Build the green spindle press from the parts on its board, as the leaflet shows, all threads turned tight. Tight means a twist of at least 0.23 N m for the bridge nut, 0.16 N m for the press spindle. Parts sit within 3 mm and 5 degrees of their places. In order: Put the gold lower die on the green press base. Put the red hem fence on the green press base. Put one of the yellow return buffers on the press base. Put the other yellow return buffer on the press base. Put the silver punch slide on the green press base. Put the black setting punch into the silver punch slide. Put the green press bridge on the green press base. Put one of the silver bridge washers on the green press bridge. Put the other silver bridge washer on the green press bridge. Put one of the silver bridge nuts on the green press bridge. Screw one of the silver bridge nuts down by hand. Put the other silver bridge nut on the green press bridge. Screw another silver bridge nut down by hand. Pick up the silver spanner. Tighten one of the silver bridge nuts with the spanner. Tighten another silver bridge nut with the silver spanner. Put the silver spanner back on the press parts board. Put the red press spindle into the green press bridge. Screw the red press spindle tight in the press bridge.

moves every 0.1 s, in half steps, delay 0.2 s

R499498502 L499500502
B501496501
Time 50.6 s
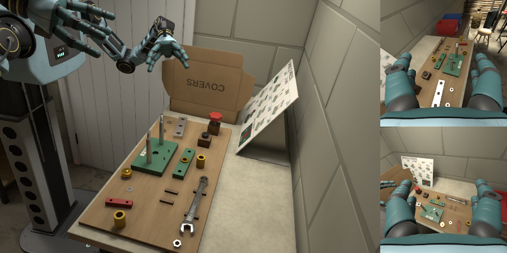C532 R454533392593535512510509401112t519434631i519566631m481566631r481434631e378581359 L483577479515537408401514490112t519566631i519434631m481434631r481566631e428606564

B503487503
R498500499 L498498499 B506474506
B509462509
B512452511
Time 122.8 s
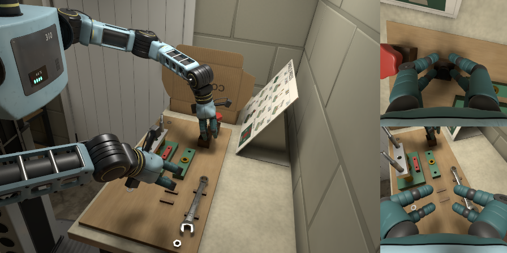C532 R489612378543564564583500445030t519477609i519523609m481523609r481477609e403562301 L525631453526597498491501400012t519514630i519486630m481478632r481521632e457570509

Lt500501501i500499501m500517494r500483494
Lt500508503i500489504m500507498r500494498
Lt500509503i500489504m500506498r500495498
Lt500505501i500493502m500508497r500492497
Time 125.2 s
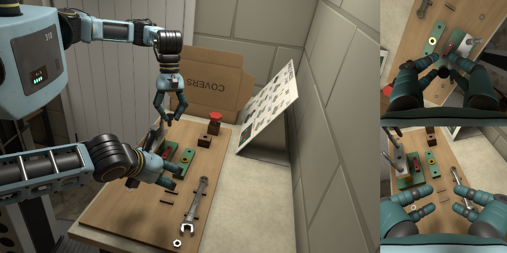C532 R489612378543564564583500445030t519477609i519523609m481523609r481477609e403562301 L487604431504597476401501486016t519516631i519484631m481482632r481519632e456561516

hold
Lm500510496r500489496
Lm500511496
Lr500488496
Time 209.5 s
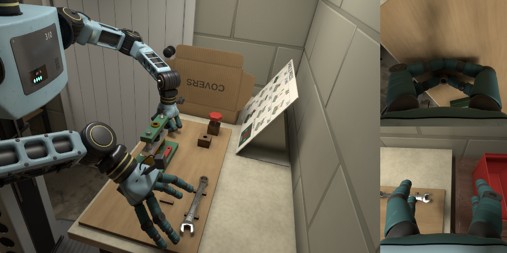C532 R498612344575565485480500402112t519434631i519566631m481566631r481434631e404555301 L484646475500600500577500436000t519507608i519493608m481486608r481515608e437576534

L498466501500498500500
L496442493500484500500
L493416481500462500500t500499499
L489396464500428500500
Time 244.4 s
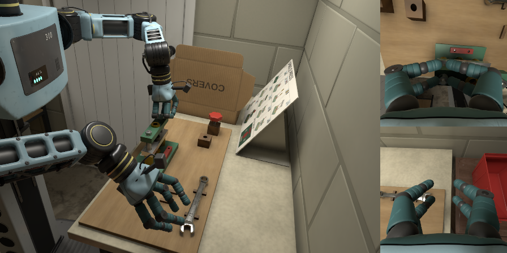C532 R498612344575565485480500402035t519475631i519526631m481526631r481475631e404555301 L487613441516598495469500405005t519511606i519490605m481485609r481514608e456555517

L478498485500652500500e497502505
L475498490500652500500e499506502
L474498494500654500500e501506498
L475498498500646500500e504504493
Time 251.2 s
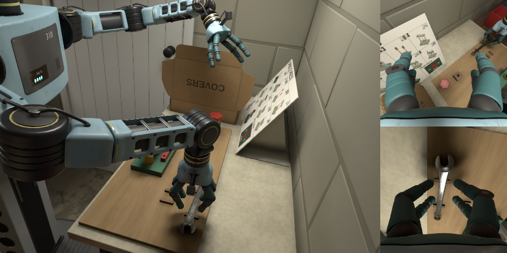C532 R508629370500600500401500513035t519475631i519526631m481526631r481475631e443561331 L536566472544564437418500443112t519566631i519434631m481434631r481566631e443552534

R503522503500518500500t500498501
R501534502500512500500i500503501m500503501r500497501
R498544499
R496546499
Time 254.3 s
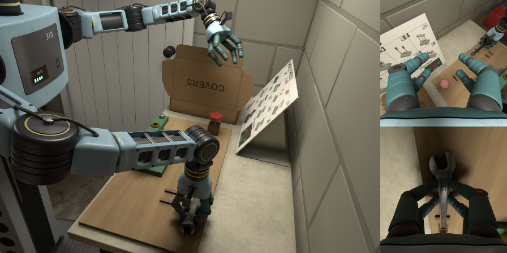C532 R509640370499600500403499525014t518485630i519516631m481513631r481486631e444566334 L536566472544564437418500443053t519535631i519466631m481466631r481534631e443552534

R493436514
R485424545
R477414580500502500500
R467410618
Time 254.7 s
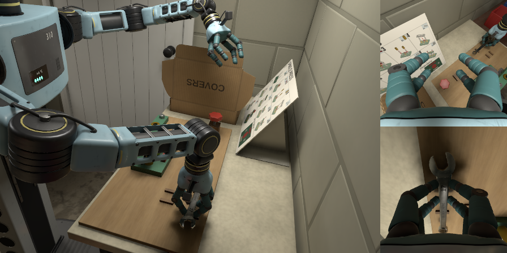C532 R509635371499600500403500525014t518485630i519516631m481513631r481486631e444563333 L536566472544564437418500443053t519535631i519466631m481466631r481534631e443552534

R460408641
R457408654
R456408658
R454410659
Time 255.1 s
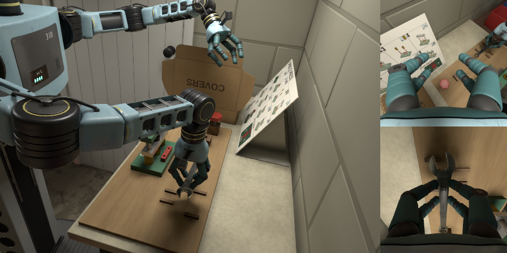C532 R505621386500600499403500526014t518485630i519516631m481513631r481486631e446558337 L536566472544564437418500443053t519535631i519466631m481466631r481534631e443552534

R454414659502502499500
R454422657
R454430659
R454442657
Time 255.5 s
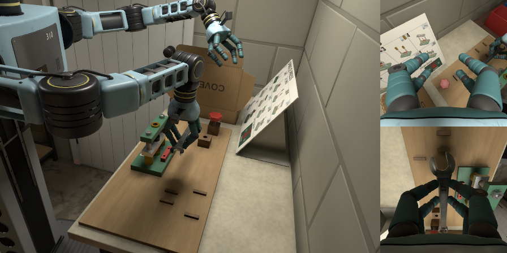C532 R498607411500600499403500526014t518485630i519516631m481513631r481486631e452552350 L536567472544564437418500443053t519535631i519466631m481466631r481534631e443552534

R454460657
R454484657502502499500
R454510650
R462536625
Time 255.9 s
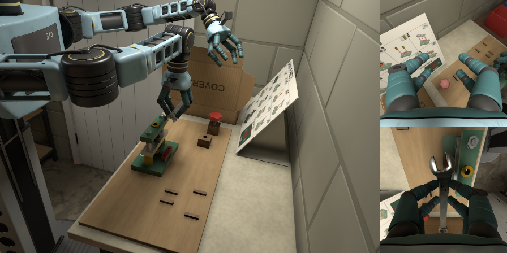C532 R492598436500600499404500527014t518485630i519516631m481513631r481486631e453548370 L536567472544564437418500443053t519535631i519466631m481466631r481534631e443552534

R471550594
R482542556
R490526525
hold
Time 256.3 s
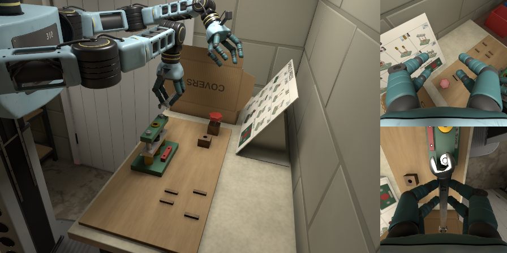C532 R486601457499600499404500528014t518485630i519516631m481513631r481486631e450549389 L536567473544564437418500443053t519535631i519466631m481466631r481534631e443552534

hold
hold
hold
R498502501
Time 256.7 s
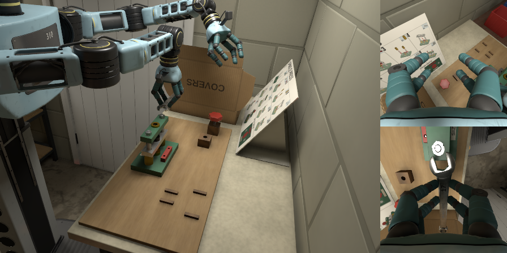C532 R485605461500600500404500528014t518485630i519516631m481513631r481486631e449551393 L536566472544564437418500443053t519535631i519466631m481466631r481534631e443552534

R498508501
R498514501
R498518499
R497514497
R496510493t500522489m500467478
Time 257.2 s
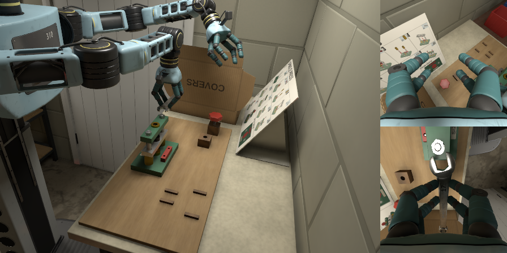C532 R485606461500600500404500528014t518485630i519516631m481513631r481486631e448551393 L536567472544564437418500443053t519535631i519466631m481466631r481534631e443552534

R496504486
R497500480
R497498474
R497498472
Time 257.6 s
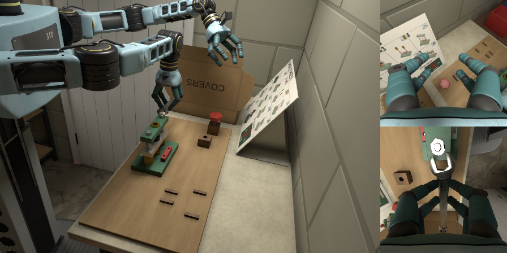C532 R485608461500600500404500527014t518485630i519516631m481513631r481486631e449552393 L536567472544564437418500443053t519535631i519466631m481466631r481534631e443552534

R495498474
R496498478
hold
hold
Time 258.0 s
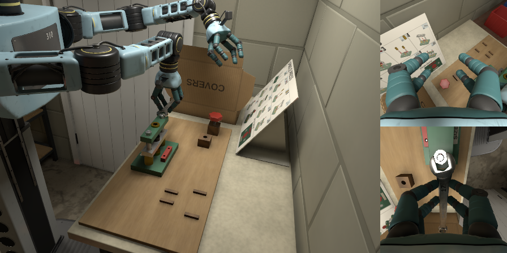C532 R485608457500600500404500528014t518485630i519516631m481513631r481486631e450552388 L536567472544564437418500443053t519535631i519466631m481466631r481534631e443552534

hold
hold
hold
R504498493500514500500
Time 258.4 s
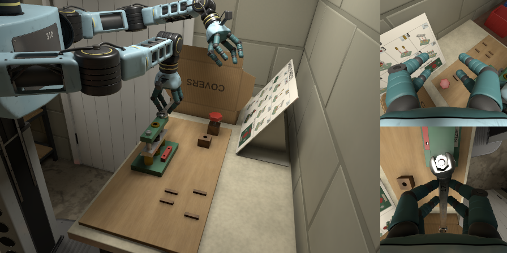C532 R485608456500600500404500528014t518485630i519516631m481513631r481486631e451552387 L536567472544564437418500443053t519535631i519466631m481466631r481534631e443552534

R512498491500530500500
R517498487502544499500
R519498487500550500500
R521498484500552500500
R520498482500552500500
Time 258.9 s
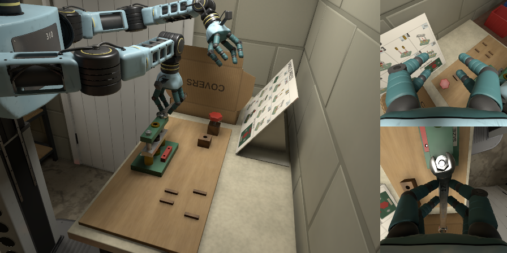C532 R486608455500600500408500539014t518485630i519516631m481514631r481486631e451552387 L536566472544564437418500443053t519535631i519466631m481466631r481534631e443552534

R520498482499552498500
R520498480499552498500
R519498478499554498500
R517498477500552500500t501521490m500465477r500531480
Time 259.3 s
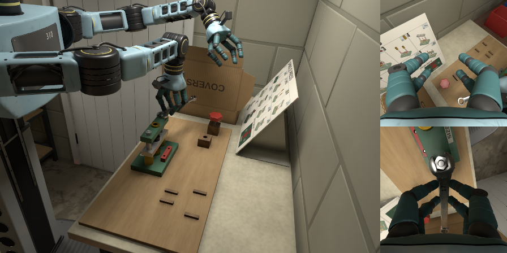C532 R489608454499600500422499562014t518485630i519516631m481515631r481487630e451552387 L536566472544564437418500443053t519535631i519466631m481466631r481534631e443552534

R513498480500538500500
hold
hold
R502498491499506498500
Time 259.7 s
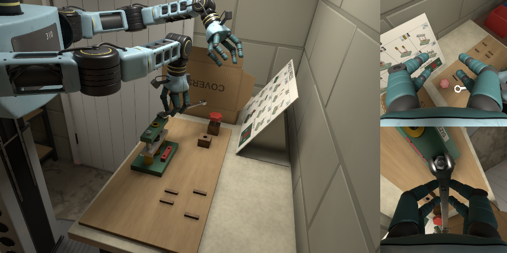C532 R492608451499600500440499580014t519485630i519516631m481515631r481488630e451552386 L536566472544564437418500443053t519535631i519466631m481466631r481534631e443552534

hold
hold
hold
R499498496499490498500t500521490r500530482
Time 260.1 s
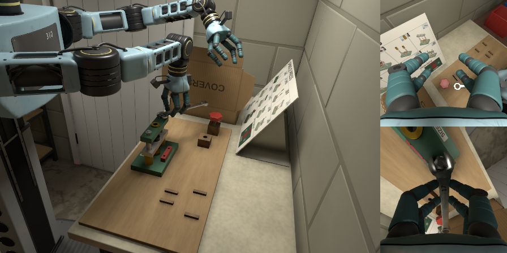C532 R492608451499600500443499582014t519485630i519516631m481515631r481488630e451552386 L536566472544564437418500443053t519535631i519466631m481466631r481534631e443552534

R496498501499480498500
R500498506499480498500
R503496510
R507494513r500532480
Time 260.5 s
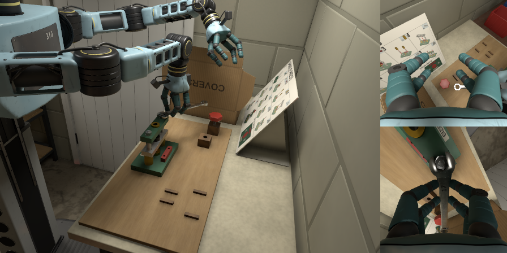C532 R492608451500600500439500579014t518486630i519516631m481515631r481487630e451552386 L536566472544564437418500443053t519535631i519466631m481466631r481534631e443552534

R510490514
R509480512
R506470507
R502462501
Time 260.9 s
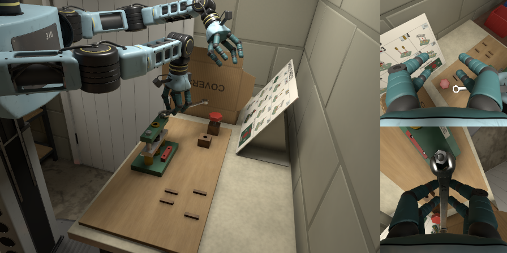C532 R493608453500600500436500577014t519486630i519516631m481514630r481487631e450552389 L536566472544564437418500443053t519535631i519466631m481466631r481534631e443552534

R495458497502496499500
R489462490502484499500
R482468480500466500500
R473476461500436500500
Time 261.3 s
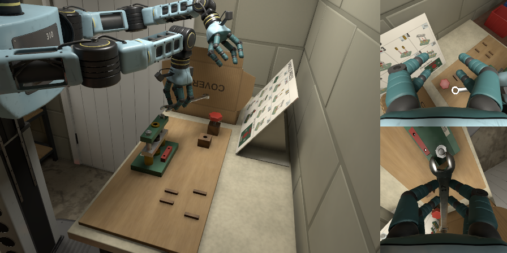C532 R494602454500600500435500576014t518486630i519516631m481514631r481487631e449550392 L536567472544564437418500443053t519535631i519466631m481466631r481534631e443552534

R466482447500410500500
R458486434500390500500
R453488430500380500500
R452490428500376500500
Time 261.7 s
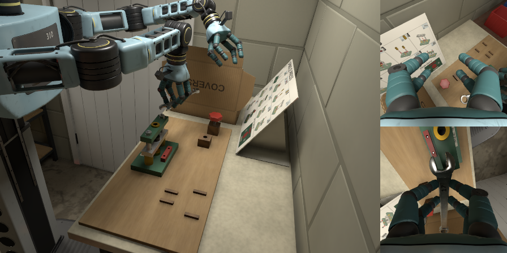C532 R490599449500600500413500550014t518486630i519516631m481514631r481487631e451548384 L536567472544564437418500443053t519535631i519466631m481466631r481534631e443552534

R450492428500374500500
R452492428500374500500
R452494426500374500500
R452494426499374502500
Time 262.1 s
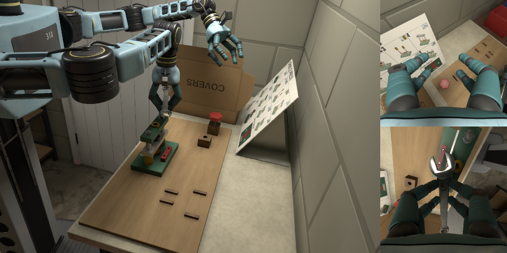C532 R484598440501600500400501495014t518486630i519516631m481514631r481487631e453547369 L536566472544564437418500443053t519535631i519466631m481466631r481534631e443552534

R452496426499374502500
R450496428498374501500
R452498428500374500500
R452498428500372500500
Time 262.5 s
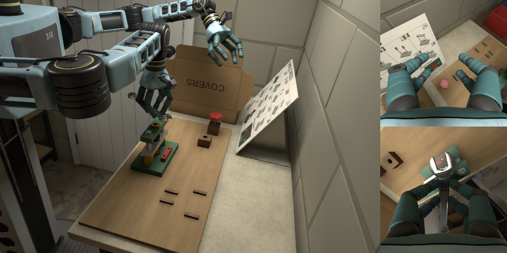C532 R477597427500600500431501427014t518486630i519516631m481514631r481487631e453548356 L536566472544564437418500443053t519535631i519466631m481466631r481534631e443552534

R452502428499372502500
R452506428498372501500
R453510430498376501500
R456518433498382501500
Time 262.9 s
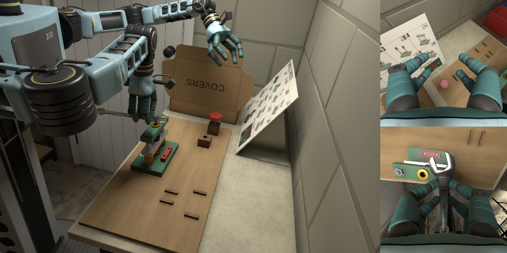C532 R470597416501600501492501400014t518486630i519516631m481514631r481487631e449549344 L536566472544564437418500443053t519535631i519466631m481466631r481534631e443552534

R460524440499394502500
R470534454499422502500
R480540472501452502500
R488532487
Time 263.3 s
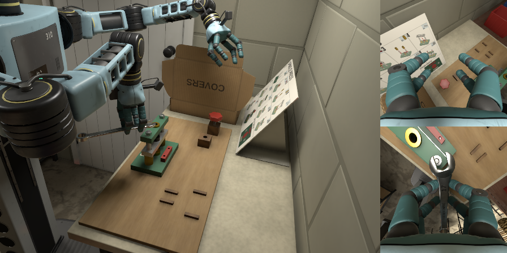C532 R463600406501600500552500414014t518486630i519516631m481514631r481487631e445551333 L536566472544564437418500443053t519535631i519466631m481466631r481534631e443552534

hold
hold
hold
R498498499498500501500
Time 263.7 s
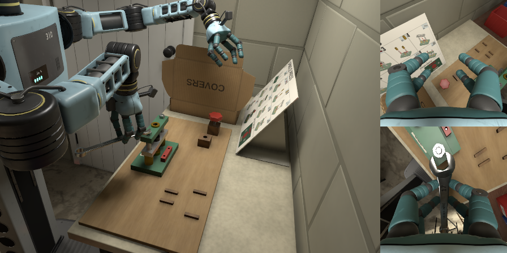C532 R462605404500600501564501423014t518486630i519516631m481514631r481487631e443554330 L536567472544564437418500443053t519535631i519466631m481466631r481534631e443552534

hold
hold
R501504489500490500500
R504508483500480500500
R502516483500480500500
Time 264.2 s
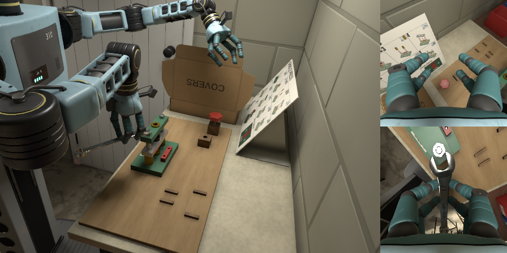C532 R462605404500600500564500423014t518486630i519516631m481514631r481487631e443554330 L536566472544564437418500443053t519535631i519466631m481466631r481534631e443552534

R501518487
R499516496
R501510504
R503504510
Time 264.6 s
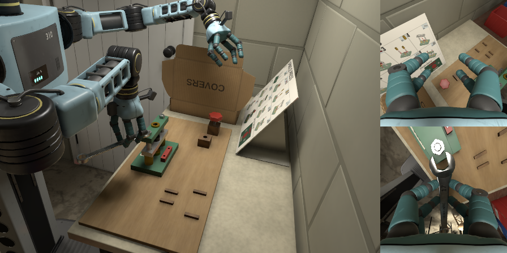C532 R462606402500600500570500429014t518486630i519516631m481514631r481487631e442555328 L536566472544564437418500443053t519535631i519466631m481466631r481534631e443552534

R506500515
R508498516
R509498518
R509498518
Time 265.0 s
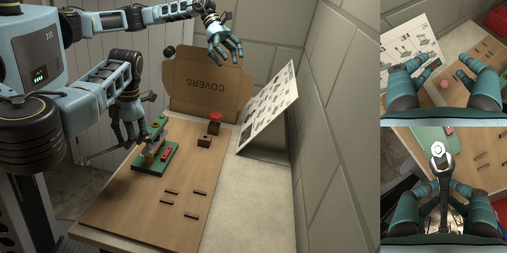C532 R463608403500600500571500430014t518486630i519516631m481514631r481487631e442556329 L536566472544564437418500443053t519535631i519466631m481466631r481534631e443552534

R506498515
R504498509
hold
hold
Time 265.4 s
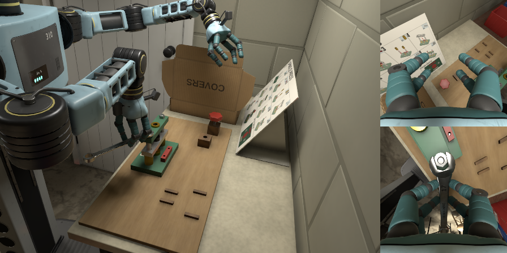C532 R465608406500600500571500430014t518486630i519516631m481514631r481487631e444556332 L536566472544564437418500443053t519535631i519466631m481466631r481534631e443552534

hold
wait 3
R493498506500514500500
R488498511500530500500
R484498517500544500500t500520491m500465477
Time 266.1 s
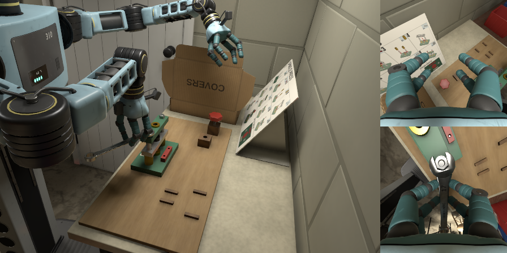C532 R465608406500600500571500430014t518486630i519516631m481514631r481487631e444556333 L536566472544564437418500443053t519535631i519466631m481466631r481534631e443552534

R484500519500550500500e507498513
R485500520500552500500e507496513
R485498522500552500500
R486498524500552500500
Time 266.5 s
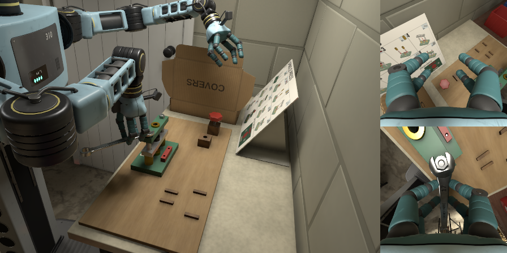C532 R464608408500600500557500418014t518485630i519516631m481515631r481487630e445556334 L536566472544564437418500443053t519535631i519466631m481466631r481534631e443552534

R488498524500554500500
R490498525500554500500
R490498525500552500500
R493498520500538500500
